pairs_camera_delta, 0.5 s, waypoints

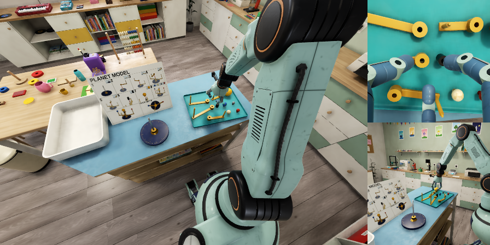R 200 -165 781, 0 22 98, 99 12 -3, 42, tips 0 -29 147, 25 14 146, -25 14 146. Base. Camera 705, 0 -52 -86

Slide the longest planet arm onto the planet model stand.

position x=-2 y=+53 z=+80 rotation rx=-5.3 ry=-2.0 rz=-8.5 grip=+1 thumb thumb_x=+0 thumb_y=-1 thumb_z=+0 index index_x=+0 index_y=+0 index_z=+0 middle middle_x=+0 middle_y=+0 middle_z=+0
